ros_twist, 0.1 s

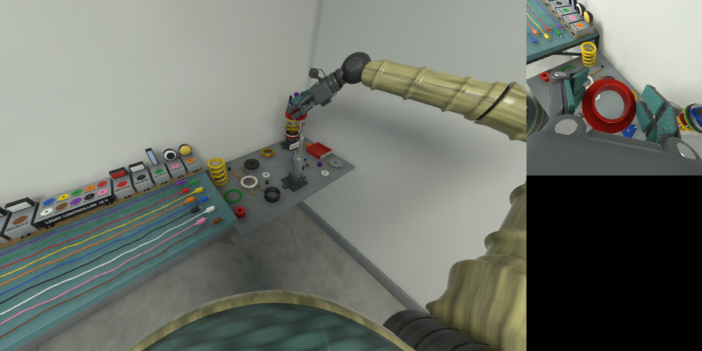R 790 -269 1075, 38 67 -64, 88 -48 1, 86. Base. Camera 133 -16 1343, 73 -14 -67, -19 -98 0

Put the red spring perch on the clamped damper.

twist: {linear: {x: -0.171, y: -0.058, z: 0.036}, angular: {x: 0.01, y: -0.02, z: -0.35}}
gripper: {position: 0.075}
cmd_vel: {linear: {x: 0.000, y: 0.000}, angular: {z: 0.00}}
